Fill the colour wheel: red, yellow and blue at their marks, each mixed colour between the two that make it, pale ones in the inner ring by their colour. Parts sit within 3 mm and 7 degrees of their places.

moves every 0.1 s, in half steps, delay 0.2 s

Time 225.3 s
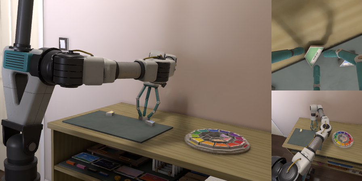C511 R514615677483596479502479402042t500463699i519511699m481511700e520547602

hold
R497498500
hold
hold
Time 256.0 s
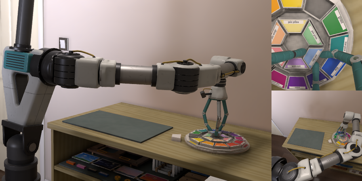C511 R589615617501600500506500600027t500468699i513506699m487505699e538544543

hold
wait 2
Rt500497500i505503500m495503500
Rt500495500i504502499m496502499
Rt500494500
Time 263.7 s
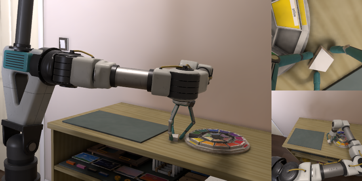C511 R547619610492600502402491519051t500484700i535520700m466520700e534546522

hold
Rt500505499i497498499m503498499
Rt500506498i495497498m504497499
Rt500506498i494496498m506496499
Rt500506498i494495498m507495499
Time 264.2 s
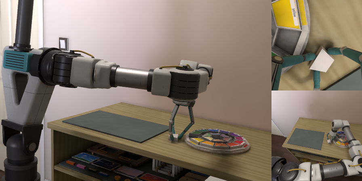C511 R547619610492600502402491519038t500490700i529517700m471517700e534546522

Ri493494499m508495499
hold
hold
Rt500504500i494498500m505497499
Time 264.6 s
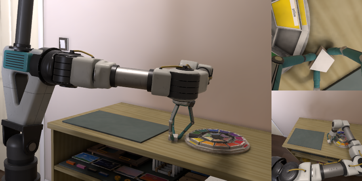C511 R547619610492600502402491519036t500491700i528516699m472516700e534546522

Rt500505500i492498500m507496499
Ri491497499m509494498
Rt500507498i490496498
Rt500509497
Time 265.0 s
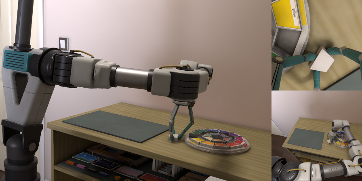C511 R547619610492600502402491519036t500491701i528516700m472516700e534546522

hold
hold
hold
hold
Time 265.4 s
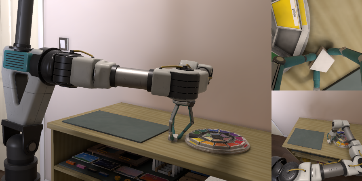C511 R547619610492600502402492519035t500492701i527517701m472516700e534546522

R496484498
R496470498
R492456500
R489452503
R490464501
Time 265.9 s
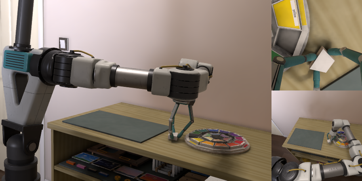C511 R547617610492600502402491519035t500493701i527518701m472516700e534546522

hold
hold
hold
hold
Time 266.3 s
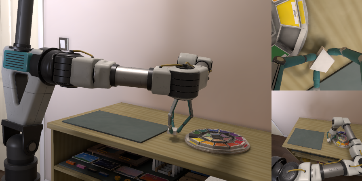C511 R546612610492600502402492519035t500493701i527518701m472516700e534544522

R493494501500496500500
R487490507500488500500
R474486514500472500500
R460484525500456500500e507494524
R444482534500438500500
R433480539500424500500
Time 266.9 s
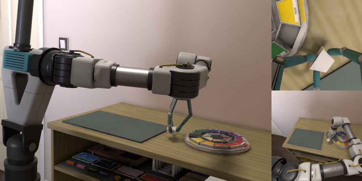C511 R545611611491600501401491513035t500493701i527518701m472516700e535544523

R424482545500414500500
R423486546500412500500
R421490548500410500500
R421494548500410500500
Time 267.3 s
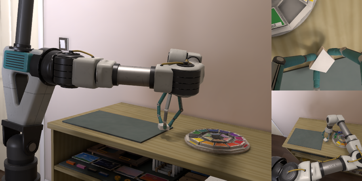C511 R535608617492600498404491474035t500493701i527518701m472516700e536543530

R420496546504410496500e504496557
R420498543509410492500
R420496541519410488500
R418496539529410487500
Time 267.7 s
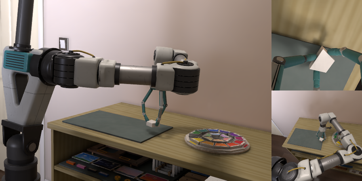C511 R522608625494600494430492429035t500493701i527518701m472516700e537544541

R420498535537410487500
R421498534543410490500
R424498534545412495500
R426500535547410502500
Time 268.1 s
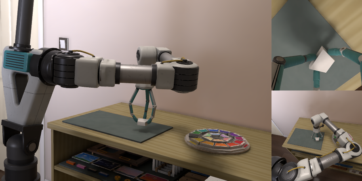C511 R510608633502600507474507404035t500493701i527518701m472516700e538543544

R428500538546410508500e492522439
R431500538546410514500e490524443
R434500541545412518500
R438502542542418524500
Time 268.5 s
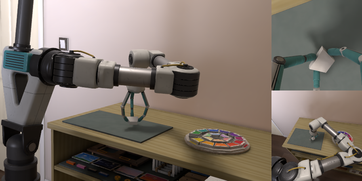C511 R497608640492595532525533409035t500493701i527518701m472516700e537547536

R445502538539428526500
R455504534537444531500
R468504522536464532500
R483504511535480533500
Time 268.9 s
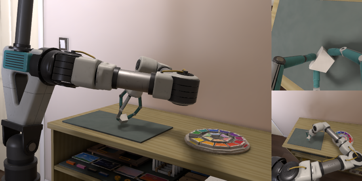C511 R484607648459581543558559443035t500493701i527518701m472516700e536554532

R494504503533492535500
R500508497530498535500
R502510496530500535500
R502514496530500535500
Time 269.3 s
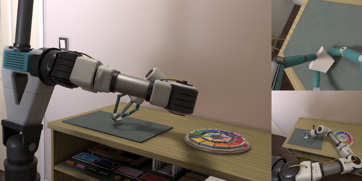C511 R480607651441565549552576462035t500493701i527518701m472516700e534560527

R500514497530500535500
R501516499529502533500
R500514500523502527500
R500512500519502520500e488532490
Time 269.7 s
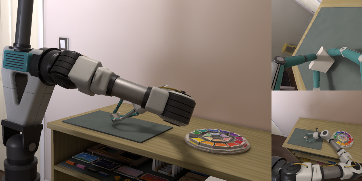C511 R479608651430542558535591476035t500493701i527518701m472516700e531567520

R500508500512500513500
R497506500507500507500
hold
hold
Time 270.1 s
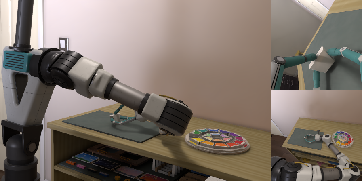C511 R480609651426525562522597487035t500493701i527518701m472516700e528573518

hold
R497502500
R497506500
R497508500
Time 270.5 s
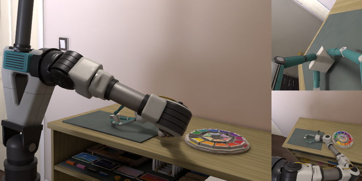C511 R480610651426523563521597488035t500493701i527518701m472516700e528573518

R497506500
R497504500
hold
hold
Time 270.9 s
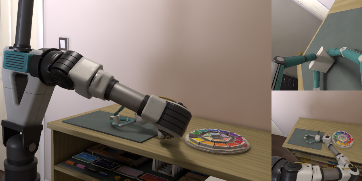C511 R480611651426523563521597488035t500493701i527518701m472516700e528574518

hold
Rt500497499i507504500m493504500
Ri508505501m492505501
Rt500497499i509505501m491505501
Rt500496500i507503500m494504500
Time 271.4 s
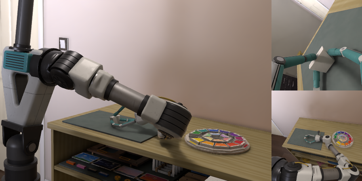C511 R480611651426523563521597488037t500492700i528518701m471516700e528574518

Rt500495500i502500499m498501499
Rt500494500i500499498m500500498
Rt500495500i499498499m501499499
Rm501500500
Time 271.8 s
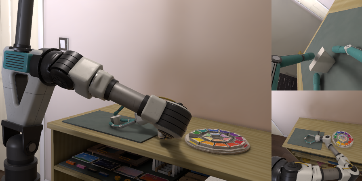C511 R480611651426523563521597488054t500487699i538523701m462522700e528574518

Rt500499500
hold
hold
hold
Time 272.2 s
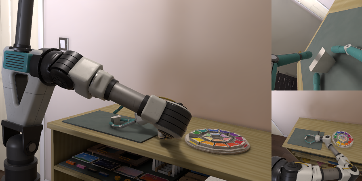C511 R480611651426523563521597488056t500482700i537521700m463521700e528574518

hold
R502496496
R504496493
R509494489499500499500
R512492486494500494500
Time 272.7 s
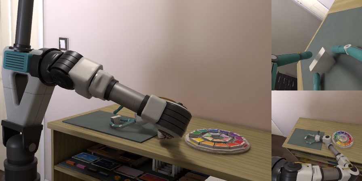C511 R480611651426523563521597488055t500482699i537521700m463521700e528574518

R514486486489500486500
R513480488481500477500
R506474492471500467500
R502468496464500460500
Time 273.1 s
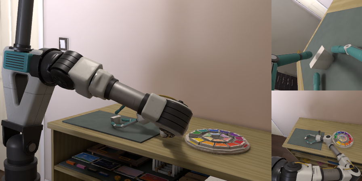C511 R482611649426527562523596486055t500482699i537521700m463521700e528571516

R496468501459500454500
R494468503459500451500
R493470507457502449500
R493474507457502449500
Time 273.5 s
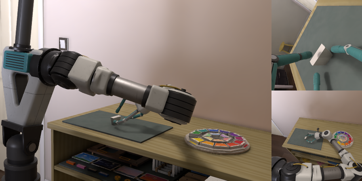C511 R483608647434552555542585469055t500482699i537521700m463521700e531562519

R493478507457502450500e523454605
R493484507456502451500e520450616
R491486508457502450500
R488490508459502451500
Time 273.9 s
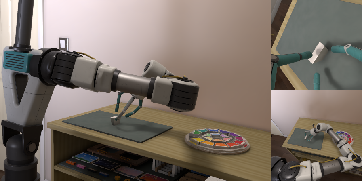C511 R483606647453579539563561452055t500482699i537521700m463521700e536555533

R488492508459502451500
R488494508461502454500
R490496507467502460500
R491498505474502467500
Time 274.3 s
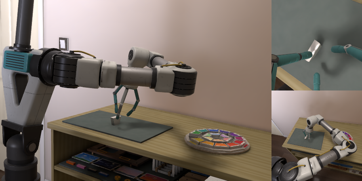C511 R484606647478596518575528440055t500482699i537521700m463521700e537547555

R494498503482502478500
hold
R497500497496500496500
hold
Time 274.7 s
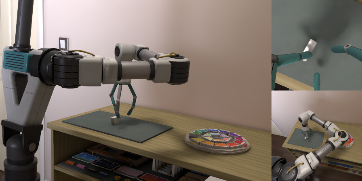C511 R484606647498600502577503437055t500482699i537521700m463521700e534541573

hold
R497498500
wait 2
Rt500493501i493496500m507496500
hold
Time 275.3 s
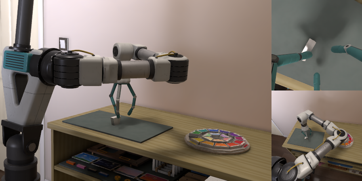C511 R484606647500600500577500437055t500482699i537521700m463521700e534541574

Rt500493500i493496500m507496500
Rt500494500i493496500m507496500
Rt500493500i493496500m507496500
Rt500493500i493496500m507496500
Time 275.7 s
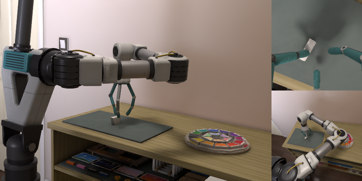C511 R484606647500600500577500437049t500474700i529517700m471517700e534541574

Rt500493500i494496500m506496500
Rt500493500
Rt500493500
Rt500493500
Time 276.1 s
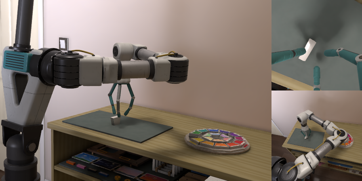C511 R484606647500600500577500437042t500464700i520511700m480511700e534541574

Rt500493500
Rt500494500
hold
hold
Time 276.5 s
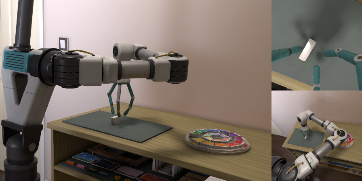C511 R484606647500600500577500437046t500456700i519511700m480511700e534541574

R497508500
R497520500
R499530499500502500500
R500530497
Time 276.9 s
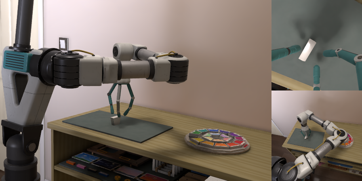C511 R484607647500600500577500437048t500454700i519511700m480511700e534541574

R503522494
R504512493
R509502489
R510496488
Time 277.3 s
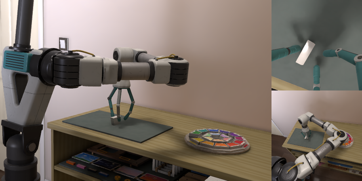C511 R485612647500600500577500436048t500454700i519511700m480511700e534543573

R513492488
R514492486
R514492486
R513494485
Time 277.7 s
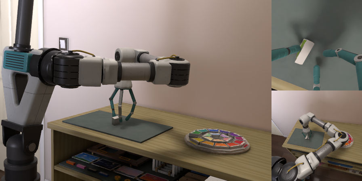C511 R487611645500600500577500436048t500453700i519511700m480511700e535543571

R512494486
R510496490
hold
R497498500
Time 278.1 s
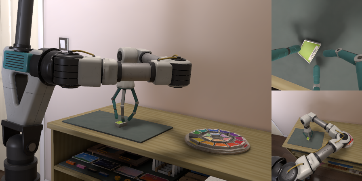C511 R490611643500600500577500436048t500453700i519511700m480511700e536543567

R487498507
R481500512e497494514
R480500514
R484502512
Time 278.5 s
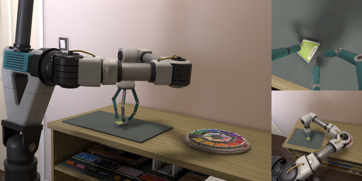C511 R489611643500600500577500436048t500453700i519511700m480511700e535543568

hold
hold
R496498501
hold
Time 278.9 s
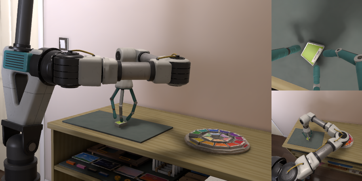C511 R488611645500600500577500436048t500453700i519511700m480511700e535542570

hold
R497498500501496499500
R496498501501490499500
R491498503500476500500
R487496507500460500500
R484498510499442499500
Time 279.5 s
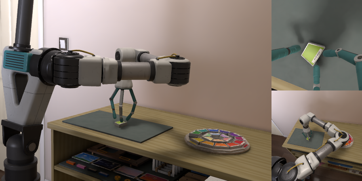C511 R487611645500600500579500438048t500453700i519511700m480511700e535542570

R483498511499428499500
R481498512500418500500
R480498514500416500500
R480498514500416500500
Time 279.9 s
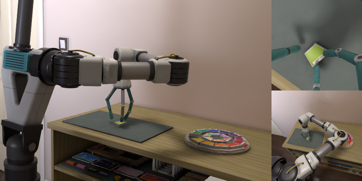C511 R485611646500600500595500468048t500453700i519511700m480511700e534543573

R481498512500420500500
R483496511500432500500
R486496508500446500500
R491498505500466500500
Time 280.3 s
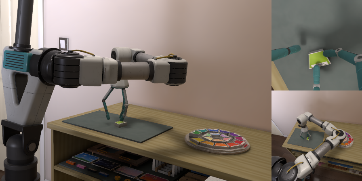C511 R482611649500600500599500515048t500453700i519511700m480511700e533543576

R494498503500480500500
hold
hold
hold
